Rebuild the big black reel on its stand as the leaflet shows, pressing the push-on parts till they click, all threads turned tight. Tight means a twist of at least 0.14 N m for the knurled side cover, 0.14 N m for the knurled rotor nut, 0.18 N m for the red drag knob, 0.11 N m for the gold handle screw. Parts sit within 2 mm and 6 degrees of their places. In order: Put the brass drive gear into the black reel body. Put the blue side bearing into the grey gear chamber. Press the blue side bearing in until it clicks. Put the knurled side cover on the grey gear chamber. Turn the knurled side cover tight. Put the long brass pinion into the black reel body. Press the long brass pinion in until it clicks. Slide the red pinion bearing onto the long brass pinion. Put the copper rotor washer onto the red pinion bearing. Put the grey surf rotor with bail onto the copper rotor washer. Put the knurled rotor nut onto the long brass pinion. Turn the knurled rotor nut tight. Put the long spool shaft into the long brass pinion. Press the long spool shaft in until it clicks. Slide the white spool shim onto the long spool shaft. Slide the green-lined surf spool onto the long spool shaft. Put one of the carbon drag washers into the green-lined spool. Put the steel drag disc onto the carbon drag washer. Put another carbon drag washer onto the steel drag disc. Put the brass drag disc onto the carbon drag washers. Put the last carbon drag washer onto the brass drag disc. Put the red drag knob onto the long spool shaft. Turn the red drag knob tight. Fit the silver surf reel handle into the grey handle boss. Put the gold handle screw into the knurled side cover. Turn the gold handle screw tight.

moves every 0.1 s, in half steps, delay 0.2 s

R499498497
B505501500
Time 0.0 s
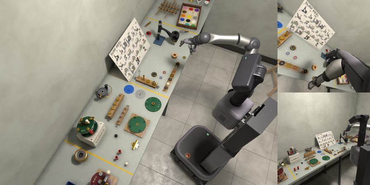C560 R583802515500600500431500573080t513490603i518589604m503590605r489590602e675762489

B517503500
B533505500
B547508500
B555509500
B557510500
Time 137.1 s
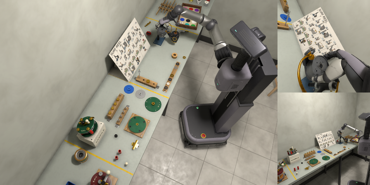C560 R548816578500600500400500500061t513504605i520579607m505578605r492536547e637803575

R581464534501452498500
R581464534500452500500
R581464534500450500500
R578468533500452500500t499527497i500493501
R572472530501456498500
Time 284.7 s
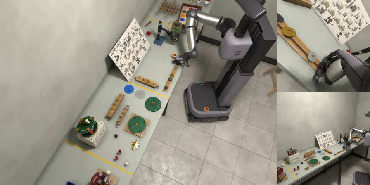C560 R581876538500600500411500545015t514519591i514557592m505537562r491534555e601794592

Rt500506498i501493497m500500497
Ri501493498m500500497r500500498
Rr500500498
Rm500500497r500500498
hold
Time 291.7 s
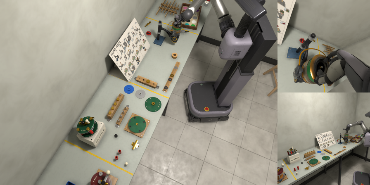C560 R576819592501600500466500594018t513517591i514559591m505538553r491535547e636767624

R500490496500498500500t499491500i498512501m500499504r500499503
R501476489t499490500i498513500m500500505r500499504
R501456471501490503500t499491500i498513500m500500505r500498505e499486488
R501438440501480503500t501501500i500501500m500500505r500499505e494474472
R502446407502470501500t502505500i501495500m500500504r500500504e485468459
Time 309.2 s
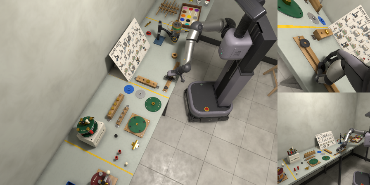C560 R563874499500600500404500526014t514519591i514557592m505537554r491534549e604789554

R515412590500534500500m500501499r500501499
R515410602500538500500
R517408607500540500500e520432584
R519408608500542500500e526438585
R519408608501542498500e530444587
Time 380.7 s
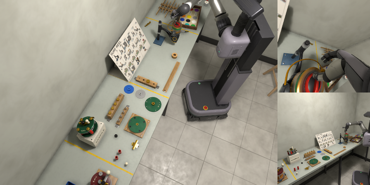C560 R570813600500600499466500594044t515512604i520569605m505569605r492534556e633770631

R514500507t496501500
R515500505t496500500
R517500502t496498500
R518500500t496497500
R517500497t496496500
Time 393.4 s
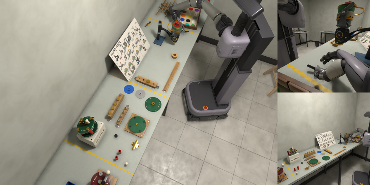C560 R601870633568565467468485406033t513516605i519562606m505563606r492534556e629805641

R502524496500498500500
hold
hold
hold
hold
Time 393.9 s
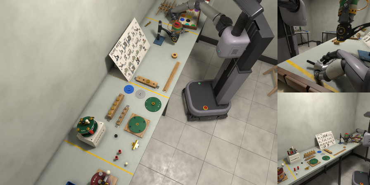C560 R601875632570564468471485406033t513516605i519562606m505563606r492534556e626808638

Rt500506500i500494500m500494500
hold
Ri500493500m500494500
Rt500505500i500493500m500494500
Rt500504500i500493500m500494500
Rt500499500i500499499m500494500
Rm500494500
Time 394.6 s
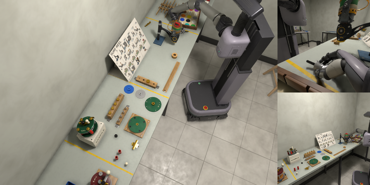C560 R601875632570564468471485406020t513522605i520555606m505555606r492534556e626808638

Rt500511497i499492498m500496498r500500499
Rt501522494i499487497m500493496r500500497
Rt502526491i498486496m500492495
hold
Rm499490495r500500498
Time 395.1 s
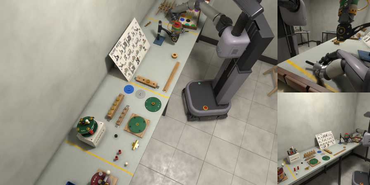C560 R601875632570564468471485406017t513522605i520552606m505551606r492534554e626808638

Rt502523492i498486495r500500498
Rr500500498
Rt503524491i498485495r500500498
hold
R502496496r500501498
R502480496
R506462496
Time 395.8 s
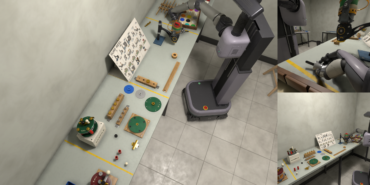C560 R601875632570564468471485406016t513523604i520553606m505552605r492534550e626808638

R529440488i497485494r500501498
R556428474t503526490i497484493m500489494e627486555
R582436458498500499500
R592454450i498484494e689590542
R577484454m499489495e644600517
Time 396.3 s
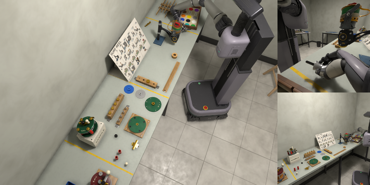C560 R606866630570564468471485406016t513523605i519552606m505551605r492536547e635803643

R555510467502500501500
R530516481
hold
R504504496
hold
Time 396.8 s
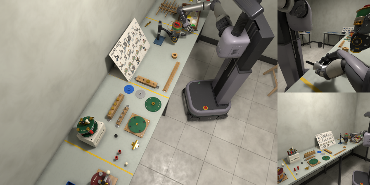C560 R619864624570564469471485405016t513523605i519553606m505551605r492536547e661818648

hold
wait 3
R498500499
hold
hold
hold
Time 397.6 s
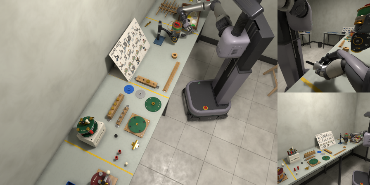C560 R619864623570564468471485405016t513523605i519553606m505551605r492536547e662818648

hold
B500503500
B499514500
B498531500
B497546500
B497554500
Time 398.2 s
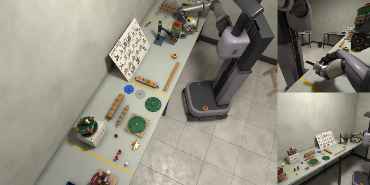C560 R619865623570564468471485406016t513523605i519553606m505551605r492536547e662818647

B497554501
B498547501
B498533500
B499515500
hold
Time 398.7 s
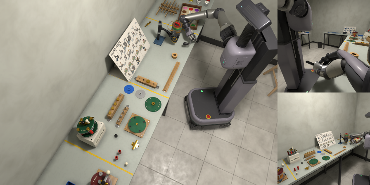C560 R623864596570564469471485405016t513523605i519553606m505551605r492536547e665818622

Rt502526490i498483493m500490495
hold
hold
hold
hold
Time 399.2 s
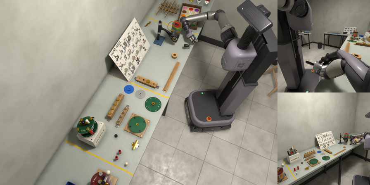C560 R623865594570564468471485405016t512523605i521552606m505552605r492536547e666818618

hold
R503496499500506500500
R506494496502512501500t505526490
R511490496503524499500
R515488497505534498500
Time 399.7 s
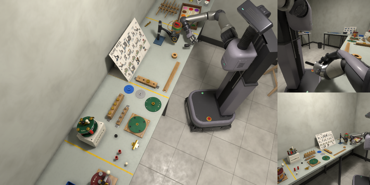C560 R623865593570564468471485406016t511523604i521552605m505552605r492536547e666818618

R514484498505542498500
R513484500507546499500
R504482506505548498500
R495482511506550496500
R483482516506550496500
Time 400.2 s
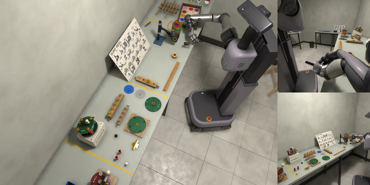C560 R625862593560565454447488416016t512523605i521552605m505552605r492536547e681826615

R475482519507550499500e535518484
R469482520507550499500
R467482521507550499500
R462482521505548498500
R459482524505548498500t506526490i496483493m499490496
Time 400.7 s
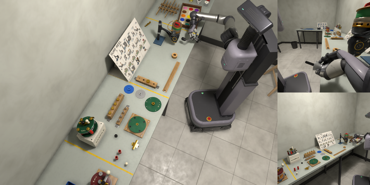C560 R621859596542567439421493439016t512523605i521552605m505552605r492536547e689829612

R456482525505548498500
R455482527507550499500
R455482527507550499500
R453482526507550499500t502527489m500493496e515504492
R453482526507548499500e512502495
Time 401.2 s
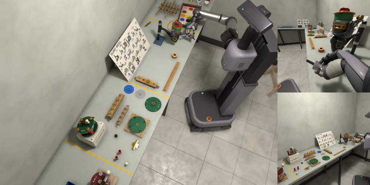C560 R613856600523569431407496465016t516523605i518552606m505550605r492536547e692829611

R451482527507548499500t500527490m500493497e509500496
R452482525507550499500e511496496
R452482525507550499500e510492498
R452484525508550497500e506490501
R452484525508548497500t500526490m500492496e504484504
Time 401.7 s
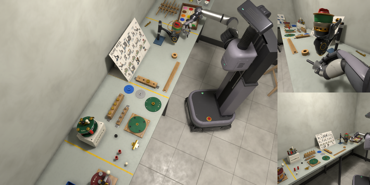C560 R601852606497573431400498502016t515523605i518553606m505551605r492536547e695829610

R454482524505548498500
R456482520505544498500
R464486518504536500500
R474490511504526500500
R484492505
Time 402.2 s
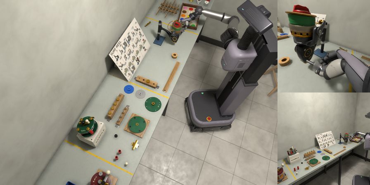C560 R592850611479575438405499531016t514523605i518553606m505551606r492536547e695826610

hold
hold
Rt500526490i499482493
hold
hold
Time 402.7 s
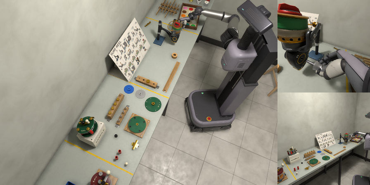C560 R589848613472576442409498542016t514523605i518553606m505551606r492536547e695824611

hold
Rt504525491m500489495
hold
hold
R498500495503506499500t506526491
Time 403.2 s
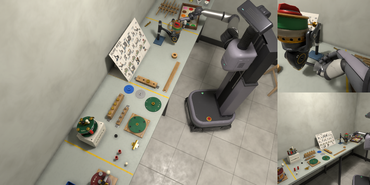C560 R589848613472576442409498542016t510524604i520552605m505552606r492536547e695824611

R496500491503510499500
R492500485503518499500
R490498479503520499500
R489498477503518499500
R489496477502512501500
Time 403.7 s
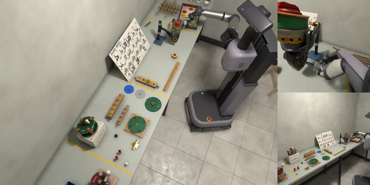C560 R588849612470577444411498546016t511523605i520551605m506552606r492536547e695823611

R490498479t506527490
R491498482
R494500486
R495498488
hold
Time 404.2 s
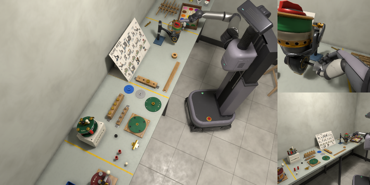C560 R586849608465578448415498553016t512523605i520551605m506552606r492536547e696821611

hold
Rt507526490
hold
hold
R500498500
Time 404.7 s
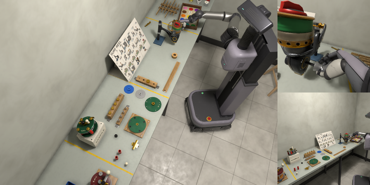C560 R586849608465578448416498554016t511523605i520551605m506552606r492536547e696820611

R504500506
R504500506
R504502506
R500502500
R498500495
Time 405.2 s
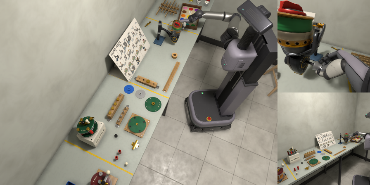C560 R586849609465578448415498553016t514523605i520552606m506551605r492536547e696820611

R496498489
R495498488
R495498488
R493498487m499492496
hold
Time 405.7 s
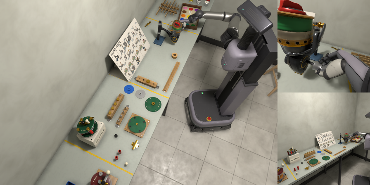C560 R586849608465577448416498554016t514522605i520552606m506551605r492536547e696820611

hold
R495500488
hold
hold
R501500498
R504500504
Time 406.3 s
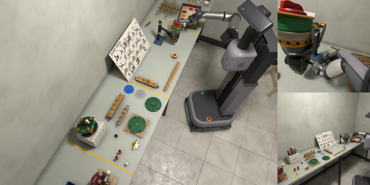C560 R586849608464578448416498554016t513522605i519552606m505551605r492536547e696820611

R509498505
R510496503501500498500
R508496497
R504498493
R498500490
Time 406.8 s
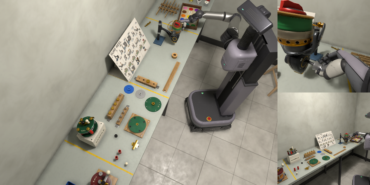C560 R587849609465578448415498553016t514523605i520552606m505551605r492536547e697821611

R495500488t502527490
R493498487
R495498488
hold
hold
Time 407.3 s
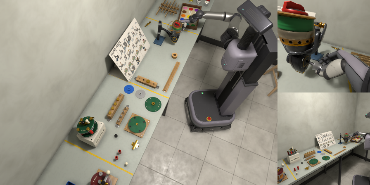C560 R587849607465578448416498553016t514523605i520552606m505551605r492536547e697820611

hold
R494498486t503525491i498484493m500493497
R488498476t502522493i498485494m500495498
R484498465t502520494i498486495m500496499
R484498465499500502500t501514496i498490497m500497499
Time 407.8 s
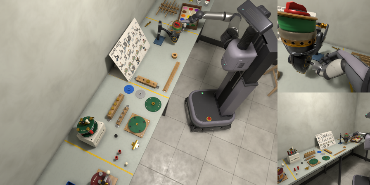C560 R587849606465578448416498554016t514523605i520552606m505551605r492536547e697820611

R489498470t501505499i499496499m500498499
Rt501499500i500500499m500499499
Rt501497500i500501499m500500499
Rt501495500i500502499m500501499
Rt501495500i500502500m500502499
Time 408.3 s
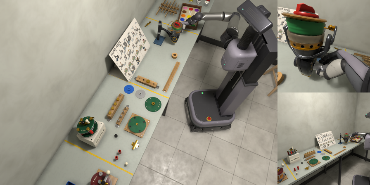C560 R584849602465577448416498554019t513523605i521555606m505554606r492536547e695819612

Rt500493500i499508500m500509499r500499504
Rt499496500i499508500m500509499
Rt499498500i499505500m500508499r500499504
Ri500501500m500502500r500499505
Ri500499500m500498500
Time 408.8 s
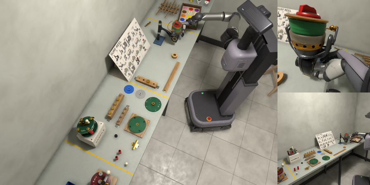C560 R584849601465577447416498553035t513515605i520563606m505564605r492535550e695819612

R498500499496496503500
R500502500494494508500r500500502
R501502503486488518500
R502504505481486524500
R499502506476482530500e506562479
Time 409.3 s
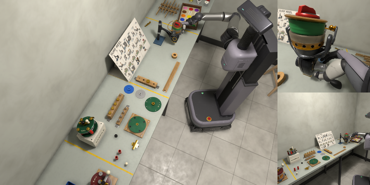C560 R584849601464575445415497552035t513515605i520563606m505563605r492534555e695819612

R500504509474482534500
R498504508472480537500
R499506506472480537500
R498504504470478536500
R498504504473478536500e468570475
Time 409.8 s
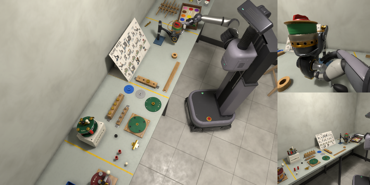C560 R584849602458556429411486543035t513515605i520563606m505563605r492534556e696831608

R497504501474480534500e468550484
R496504500478482529500e471530492
R492502489485488521500
R489500481e487504503
R492500480e496496504
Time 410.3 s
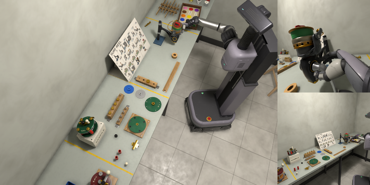C560 R584849603458531415410473534035t513515605i520563606m505563605r492534556e691845603

hold
hold
R499500497500500500500t500505500i500495500m500496500
Ri500494500m500495500
Rt500505500i500494500
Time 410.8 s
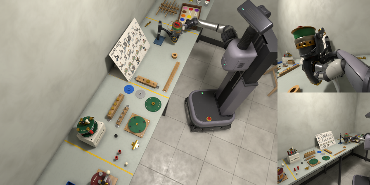C560 R583849600459528413410470533035t513515605i520563606m505563605r492534556e690845603

Rt500505500i500494500m500495500
Rt500505500i500494500m500495500
Rt499500500i500494500m500495500
Ri500499499m500495500
R499498497t500506498i499496498m500499499
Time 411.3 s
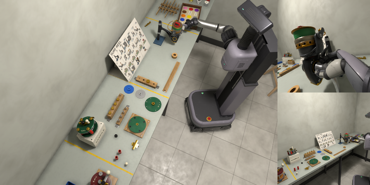C560 R583849600459528413410470533021t513521605i520555606m505555605r492534556e690845603

Rt501513497i499494498m500498498r500500498
Rt501515496i499493498m500497498
Rt501513497r500500497
Rm500495498
Rt502512497r500500498
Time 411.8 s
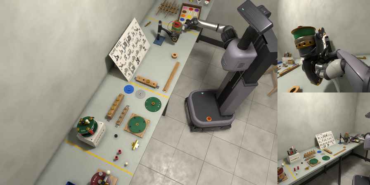C560 R583849600459528413410470533019t512522604i520554605m505555605r492534553e690845603

Ri499493498r500500498
Rt502513497r500500498
Ri498492498r500500498
Rr500500498
Rt503514496r500500498
hold
R498500499496500491500
R498500499489500478500r500501499
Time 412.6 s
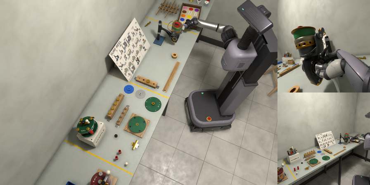C560 R583849600459528413410470533019t513522605i520554606m505555605r492534549e690845603

R498500499484500465500
R496500498480500456500
R496500498479500453500
R496498498479500453500m500494498r500501499
R496498498479500453500
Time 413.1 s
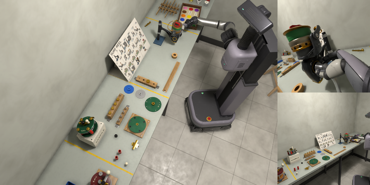C560 R583849600464527411407490535019t513523604i520555606m505555605r492535548e690839607

R496500498479500453500
R498500499477500452500
R498500499476500454500
R498500499479500453500
R496500498479500453500
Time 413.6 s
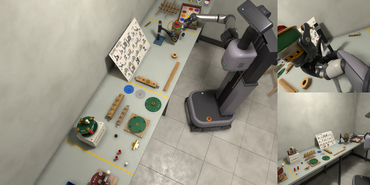C560 R582849600473523407409526533019t513523604i520554606m506555605r492536547e688826613

R498500499479500453500
R498500499479500453500
R498500499479500453500
R499500497479500453500
R499500497477500452500
